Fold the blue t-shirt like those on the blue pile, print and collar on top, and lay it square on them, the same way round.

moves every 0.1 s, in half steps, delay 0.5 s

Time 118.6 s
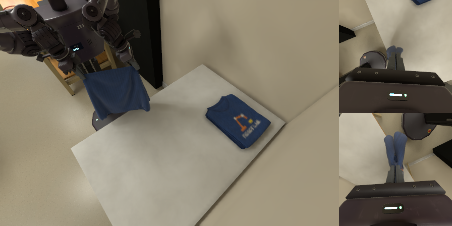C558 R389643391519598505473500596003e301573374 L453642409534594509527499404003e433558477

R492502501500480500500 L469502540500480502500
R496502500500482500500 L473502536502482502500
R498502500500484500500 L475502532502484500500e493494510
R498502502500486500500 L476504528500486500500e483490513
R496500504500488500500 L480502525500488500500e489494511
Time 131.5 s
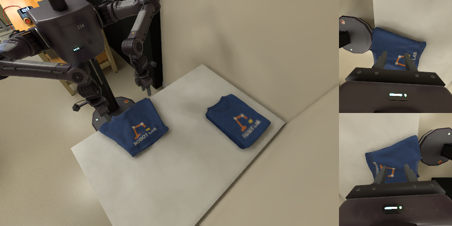C558 R410686360506600493434509575050e335596361 L461686404506600493565491425048e469597479

hold
R494504504498496500500 L496504506500506500500
R489510507498490500500 L491510509500510498500
R487512509496486502500 L489512511500512494500
R485514509494484502500 L489514511500516494500
R485516511494482502500 L489516513500518494500
R483518509492480501500 L487518515500520494500
R483520511492480501500 L487520515501522492500
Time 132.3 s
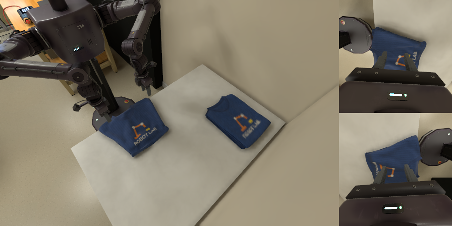C558 R410687360506600493433509574050e335596361 L461687404506600493564491424048e469597479

R481522513492478501500 L487522515501524490500
R479522512492474503500 L487522517501526490500
R479522510490474503500 L485522517501526492500
R481524513490472501500e502500500 L485524517501526490500
R481526513490470501500e502500500 L487526517501528488500
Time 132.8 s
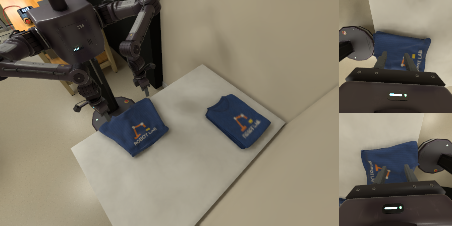C558 R407691362506599488422512562050e333597361 L458691407510599493551488415048e469598479

R481526511490470503500 L485526517501530490500
R481526513490470503500 L485528517501532490500e497502492
R483526513488468501500 L487528515501532488500
R481526511488468501500e496518494 L487526515501532488500
R481526511490468503500e497528492 L487526515501532488500
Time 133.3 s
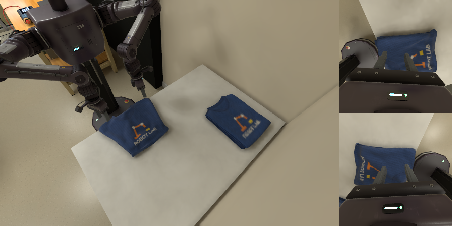C558 R402698365507598481409514540050e332597360 L454698411517598490527486405048e470599479

R485528511488466503500e497526492 L487526513501534488500
R487528511488466503500 L489528511501534488500e506528496
R487526509488466503500e496524494 L489526511501534488500e510536501
R489526509488466503500e489534491 L491526511501534488500e508532501
R489526507488466503500e485538489 L491526509501534488500e510536507
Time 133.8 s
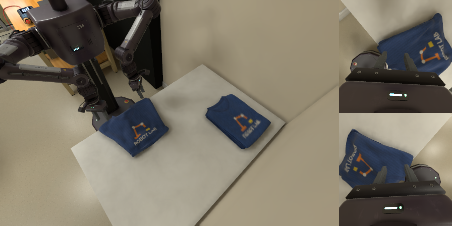C558 R397706368512596474402515509050e331600359 L451706415524596485496486401048e469599477

R489526507488466503500e483538491 L491526507501534488500e510534507
R494524506488466501500e485530493 L492524505501534488500e508530507
R496524506488466501500e482528495 L494524504501534488500e509532511
R496524504488468503500e478532494 L496524504499532488500e511538519
R498524504490470503500e474536494 L498524502499530488500e510540521
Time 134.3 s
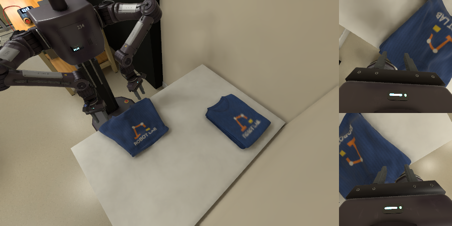C558 R393713370519593468404511475050e330607357 L448714418529593477462489408048e470606476

R500522502490472501500e472534496 L498522502501528490500e510534523
R500520500494484502500e480528498 L498520502500518494500e507532517
R498520502498494500500e490526499 L498520502e503528514
R500520502e492524501 L498520502
R500518502e494522500 L500518500
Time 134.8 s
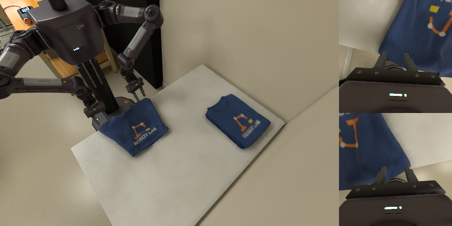C558 R392721371527590465417503445050e325616355 L447721419531590468434496425048e473615479

R500516502e498516498 L498516500
R498514502 L498514502
R498512502 L500514504
R498512502 L498512502
R500510502 L498510500
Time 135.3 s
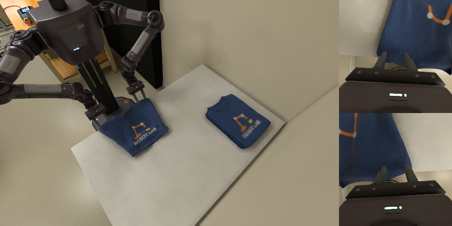C558 R392727371531588464425500434050e320623355 L446727419531588465425500434048e475623483

R500510502 L498508500e502516506
R500508502 L500508502e501520512
R500506502 L500506504e501516510
R498504502 L500504502e502510506
L500502502
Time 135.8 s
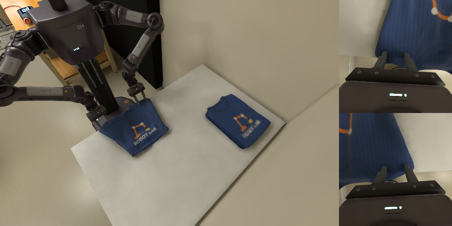C558 R392731371531588464425500434050e320627355 L446731419531588465425500434048e474625482

hold
hold
hold
hold
R498504502502500500495 L500504502500500500497
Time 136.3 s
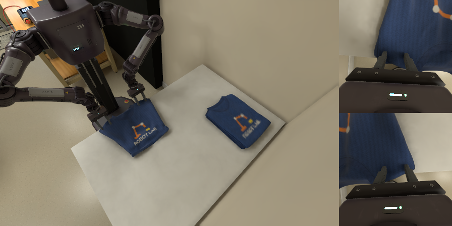C558 R392733371531588464425500434050e321627355 L446733419531588464425500434048e475629484

hold
hold
R498502502500500502500
hold
hold
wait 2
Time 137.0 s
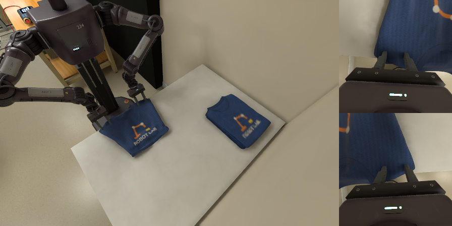C558 R392733371531588465425500434050e320627355 L446733419531588464425500434048e475629484

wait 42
R500504502500500500495 L498504502500500502495
hold
L498502502500500502495
hold
hold
R498502502502500500497 L498504502500500500497
hold
L498502502500500502509
L498502502500500502500
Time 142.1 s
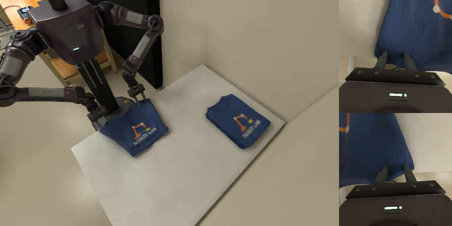C558 R392733371531588464425499434045e321628355 L446733419531588465425500434042e475629484

hold
R500502502500500500497 L498502502500500500497
hold
hold
hold
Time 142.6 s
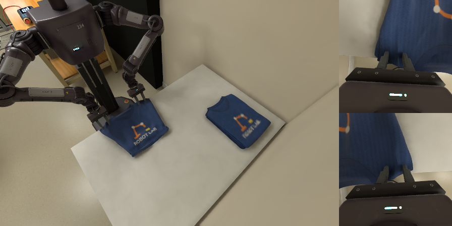C558 R392733371531588465425500434038e321628355 L446733419531588465425500434038e475629484

R498504502500500500494 L498502502500500502495
hold
hold
R498504502502500500495 L498502502500500500495
hold
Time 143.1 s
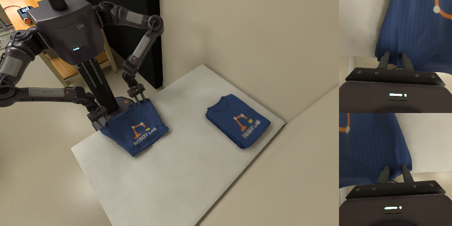C558 R392733371531588464425499434036e321628355 L446733419531588465425500434035e474629484

L498502502500500500497
hold
hold
R500504502500500500494 L498502502500500502497
hold
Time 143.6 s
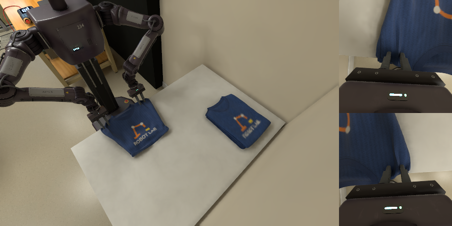C558 R392733371531588464425499434026e321628355 L446733419531588465425500434026e475629484

hold
R498504502502502500495 L498502502500500500495
hold
R498504502500500500500
R498504502500500500492 L500502502500500500492
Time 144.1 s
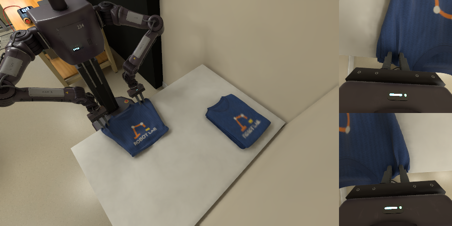C558 R392733371531588464425500434020e321628355 L446734419531588464425500434020e475629485

R498504502500500500492 L500502502502500500492
R498504502500500500495 L500502502502500500495
hold
hold
hold
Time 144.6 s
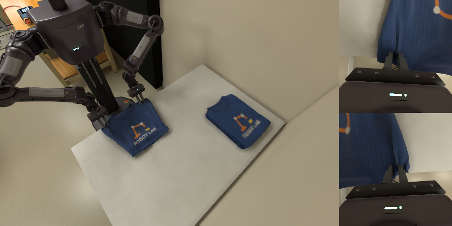C558 R392733371531588464425500434016e321628355 L446734419531588464425500434015e475629485

R498504500
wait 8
R500496500502502500500 L500494500
R502488498504504502500 L502486498502498502500
R506478494506504502500 L502476494502494504500
R508470495506506500500 L503470492502494506500
R508466495506506500500 L505466492502494506500
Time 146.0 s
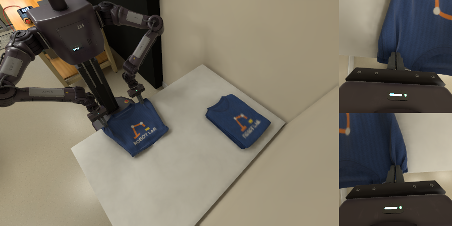C558 R392733371531588464425500434003e321628355 L446734419531588465425500434002e474629484

R510464495506506502500 L505464490504492506500
R510462495506508502500 L505462488504492506500
R510460495506508502500 L505462486504492506500
R510462495508508503500 L505462488504492506500
R512462495508508501500 L505462488502492506500
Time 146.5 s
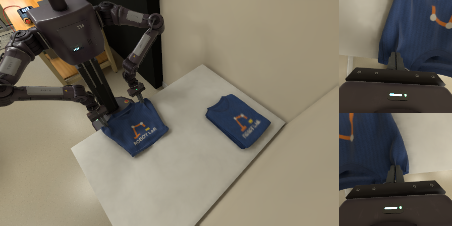C558 R394728370529590467422502437003e320626355 L447728417529590467427498432002e475627485

R510466495506508500500 L505466490502494506500
R508468495504506502500e512480501 L505468492502494506500
R506474496504504502500 L502474494502494504500
R506480498504504500500 L502482496502496502500
R502490498 L500490498502498502500
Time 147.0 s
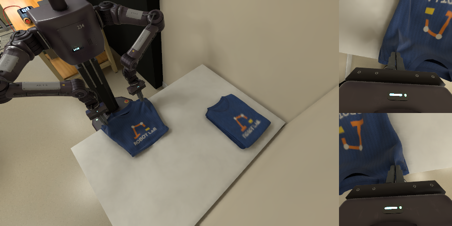C558 R397718368525593471418504443003e321621355 L449718413525592472433496426002e475622485

R498496500500502500500
hold
hold
hold
L498498502
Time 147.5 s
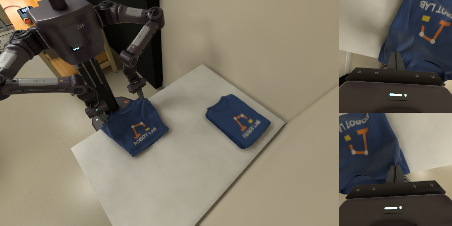C558 R399711367523594474415506447003e322617355 L450711411523594474436494423002e475619485

hold
hold
hold
hold
R502492500502506498500 L500494500500496502500
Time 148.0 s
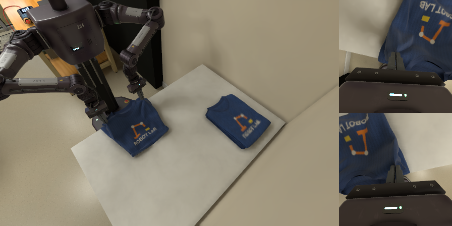C558 R399711367522594474415506448003e322617355 L450711411522594474437494423002e475619485

R502486498506510498500 L502486498498490504500
R502482496508514499500 L504482496497486508500
R504480496508516497500 L504480496499484510500
R506476494508518497500 L504476494499480510500
R507472492510522497500 L505472492497478512500
R507470492512524497500 L509470491497478512500e500484504
R509470493514524495500 L509470491499476514500e498486498
R509468491514526495500 L507468490499474514500
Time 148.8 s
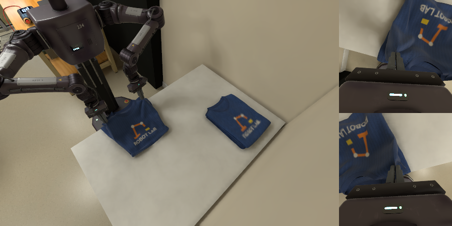C558 R400709366522595476412508454003e321616355 L451709410521595475442491419002e475618485

R509466489514528495500 L509466489497472516500
R513466489514528495500 L511468489497472516500
R513468487516530495500 L511466487497470516500
R513468487516532497500e504488500 L511466487499468516500
R513468487516532497500e510478503 L513468485501468516500e497482492
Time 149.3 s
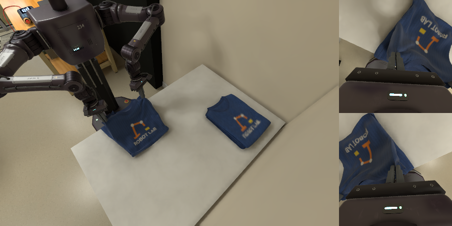C558 R402702364521596482405516474003e320615355 L453702408514596477461484409002e475615487

R513468487516532497500e512474505 L513468485501468518500e495470492
R513466485518534497500e512482503 L513468485501466518500e492466493
R513468485518534497500e514482503 L513468485501468516500e493476489
R515470485516532499500e516480505 L513470483501468516500e497490490
R515472485516530499500e518486503 L513472483501468516500e495496488
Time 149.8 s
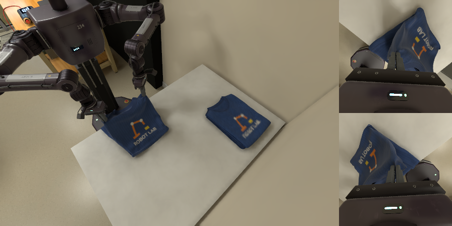C558 R406693360521597491402521504003e319612355 L456693404506597478491478403002e475613488

R513474485514528499500 L513474485501470516500e495490488
R513476487514528499500 L511476487501474514500e495484492
R511478489512526499500e514492503 L511478487501476512500e493488485
R509480489512522499500e514486505 L511480487499478512500e495496488
R511482489510520499500e514486505 L509482491499480510500
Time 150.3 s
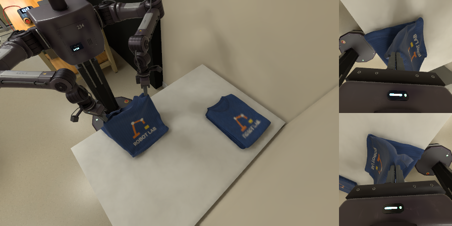C558 R410684355522598501409520537003e321606356 L460684399496598479525480405002e474607486

R509486491508518499500e514494503 L509484493499482508500
R506488494506514498500e512500501 L504488494502486506500
R502492496e510506499 L502494496
Re510502501 L498496500500498502500
hold
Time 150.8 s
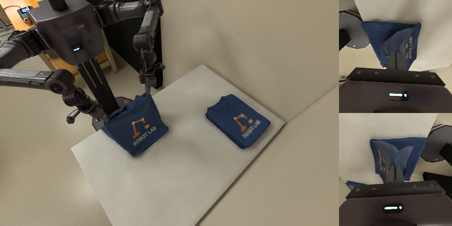C558 R414678351523597508422514561003e324603357 L464678394489597478550486414002e473604484

R498498504
hold
hold
B503500500
B510500500
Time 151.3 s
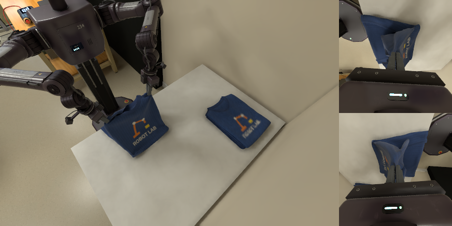C558 R416676349525596510428511569003e325603357 L465676393486596477559489420002e472604483

B519500500
B527500499
L504504496 B534500499
B538500500
B540500500
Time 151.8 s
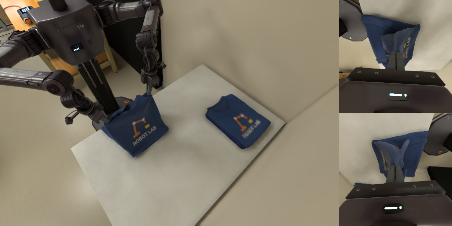C558 R416676349525596510428512569003e325603357 L465676393486596477559489420002e473604483

B540500500
B538500500
B533500500
B527500499
B520500499
